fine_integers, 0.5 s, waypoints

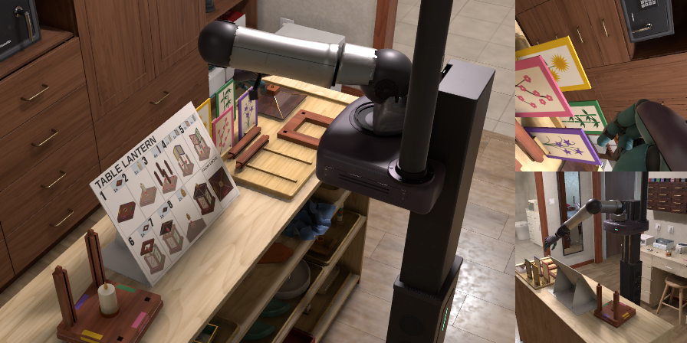R 537 -279 1087, 1 -56 -83, 100 3 0, 25, tips 15 19 124, 15 75 126, 6 44 74, -10 40 66, -21 39 60. Base. Camera -353 1294 2148, 39 -70 -60, -87 -49 0
53745,-27857,108739,18546,19110,-5684,2498,1465,1925,12425,1533,7480,12557,585,4365,7414,-980,4010,6593,-2097,3941,5969,0,0,0

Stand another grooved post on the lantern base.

53685,-32398,91849,18839,18813,-5897,2511,1480,1976,12447,1521,7483,12554,577,4333,7353,-984,4038,6587,-2071,3942,5984,-16,-5,0
